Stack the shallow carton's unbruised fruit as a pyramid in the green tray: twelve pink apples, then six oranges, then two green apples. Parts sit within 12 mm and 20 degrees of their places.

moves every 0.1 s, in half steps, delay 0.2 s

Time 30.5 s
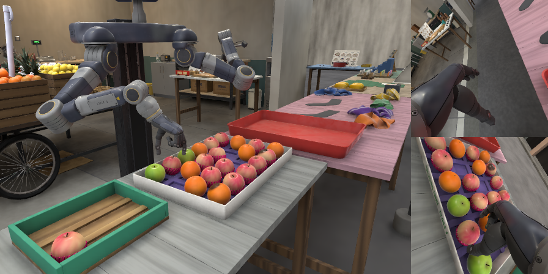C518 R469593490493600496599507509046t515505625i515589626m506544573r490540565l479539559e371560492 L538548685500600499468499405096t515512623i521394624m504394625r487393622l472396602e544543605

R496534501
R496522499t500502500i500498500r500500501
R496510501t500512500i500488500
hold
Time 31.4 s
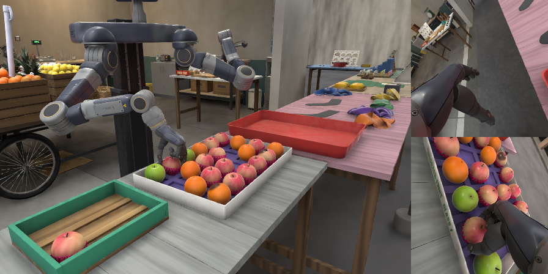C518 R468602490487599492599514509043t515507625i515586626m506544574r490540566l479539559e374562492 L538548685500600499468499405096t515512623i521394624m504394625r487393622l472396602e544543605

R497470499t501520498i501480498m500500497r500500497l501500497e501482485
R496442493499506498500m500500497e503470476
R492416482499516498500t501520498m500500497r500500497l500500498
R484404457499530498500m500500497r500501497l500500498
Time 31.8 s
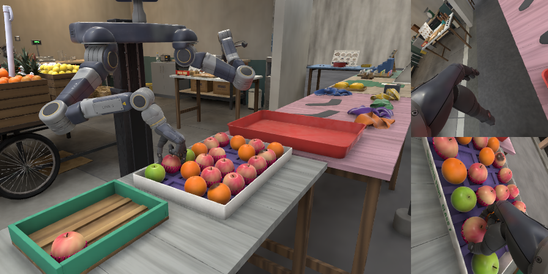C518 R468599489487599492599514509040t515509624i516585625m506544570r490540562l479539556e374560491 L538548685500600499468499405096t515512623i521394624m504394625r487393622l472396602e544543605

R475406430499542496500
R467432406498550494500m500500497r500501498l500501498
R462462388498556494500e477480499
R458490385498558494500e478490505
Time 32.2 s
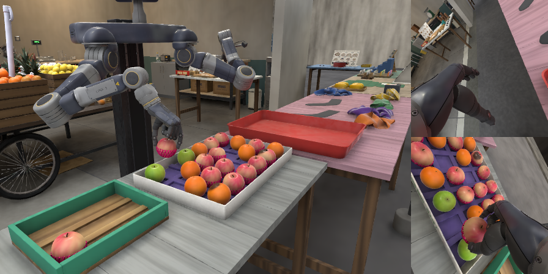C518 R466582482487599494599512492040t515509624i515584625m506544567r490540559l479539553e373552486 L538548685500600499468499405096t515512623i521394624m504394625r487393622l472396602e544543605

R459506387498558494500m500501498r499501499l500501499e487500506
R461518393498558494500e496508506
R464526396496558495500e503510503
R464530396496560495500r500502499l500501500e509510501
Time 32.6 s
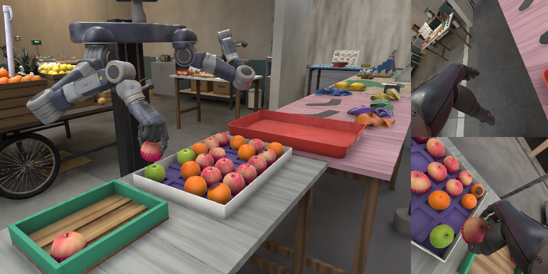C518 R457576455490600499585507447040t515509624i515584625m506544564r490541557l479540552e369550487 L538548685500600499468499405096t515512623i521394624m504394625r487393622l472396602e544543605

R463532394496560495500e516506497
R463534392496558495500e523504493
R460536389496558495500e532500488
R461536387496556495500e541494483
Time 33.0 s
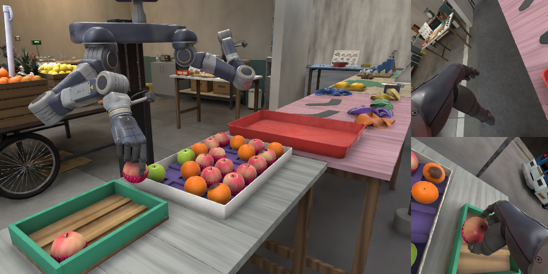C518 R451582435494600501558504418041t515509624i515584625m506545563r490542556l478541551e370552487 L538548685500600499468499405096t515512623i521394624m504394625r487393622l472396602e544543605

R461536387496550495500e548486478
R465532398497540497500e549482478
R470526413496530499500e548480478
R478518440496518499500
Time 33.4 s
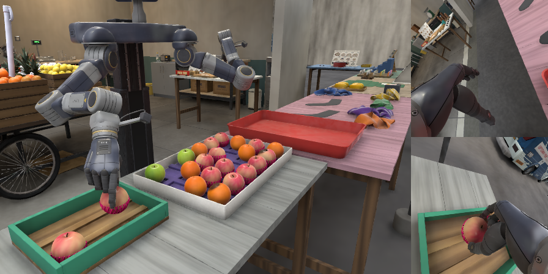C518 R441591407499600502514502401041t515509624i515584625m506545563r490543556l478542551e378550483 L538548685500600499468499405096t515512623i521394624m504394625r487393622l472396602e544543605

R488510464
R495502485
R499498498498500501500
R499498503
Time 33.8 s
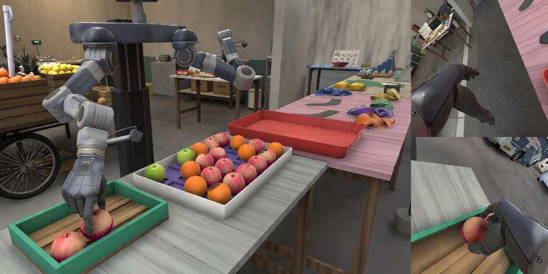C518 R437595393500600501499501400041t515509624i515584625m506545563r490543556l478542551e386547480 L538548684500600500468500405096t515512623i521394624m504394625r487393622l472396602e544543605

hold
hold
hold
hold
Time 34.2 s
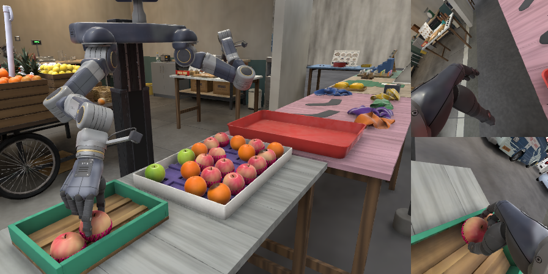C518 R437596392500600500499500400041t515509624i515584625m506545563r490543556l478542551e386547480 L538548685500600499468499405096t515512623i521394624m504394625r487393622l472396602e544543605

R501496504
hold
R499498503
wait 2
R499504503
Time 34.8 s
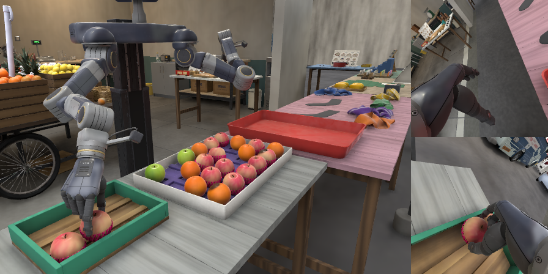C518 R437596392500600500499500400041t515509624i515584625m506545563r490543556l478542551e386547480 L538548685500600499468499405096t515512623i521394624m504394625r487393622l472396602e544543605

R499512503
R501516502
R501516502t501515499i502485499
R499512503t500505500i500495500
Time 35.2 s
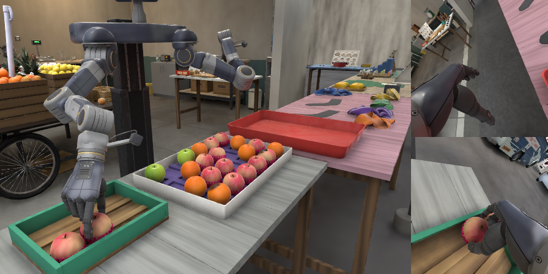C518 R437598392500600500499500400041t515509624i515584625m506545563r490543556l478542551e386548480 L538548685500600499468499405096t515512623i521394624m504394625r487393622l472396602e544543605

Rt500499500i500501500
R499500503t500498500i500502500
Rt500497500i500503500
R499488503t500497500i500503500
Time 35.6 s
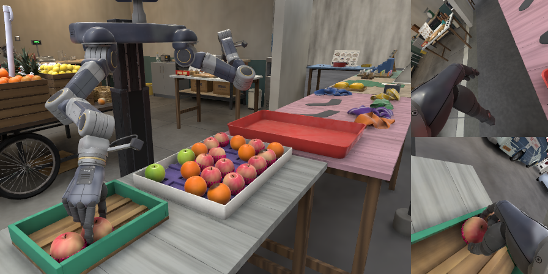C518 R437600392500600500499500400043t515507624i515586625m506545563r490543556l478542551e387549480 L538548685500600499468499405096t515512623i521394624m504394625r487393622l472396602e544543605

R501472504t500496500i500504500m500500501
R511450513500498500500t500494500i500506500m500499505r500500503l500500503
R522436529500496500500m500498507r500499504l501498505
R545444555500492500500m500498508r500498507l500499503e492490496
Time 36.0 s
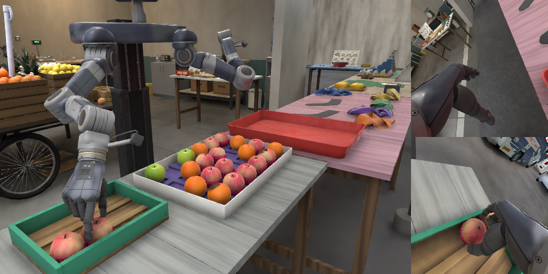C518 R437597392500600500499500400048t515505625i515589625m506545563r490543556l478542551e387548480 L538548685500600499468499405096t515512623i521394624m504394625r487393622l472396602e544543605

R568464579500488500500m500500506r500499504l501498504e498500501
R580486592502484499500m500501504r500500503l500499504e508512504
R583500595502484499500r500500502l501499503e516518505
R585506594502482499500r500500502l500500502e525518505
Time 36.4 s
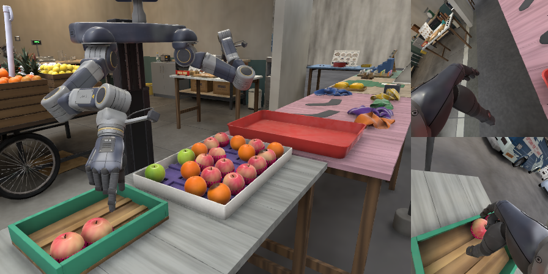C518 R449586406500600499506499400054t515500625i515594625m506543572r490541563l478540556e385547480 L538548685500600499468499405096t515512623i521394624m504394625r487393622l472396602e544543605

R585506594502480499500m500500501e528514503
R583506595500480500500r500499501e535512503
R582506595500480500500r500499501e539510502
R582504595502480499500e545508502
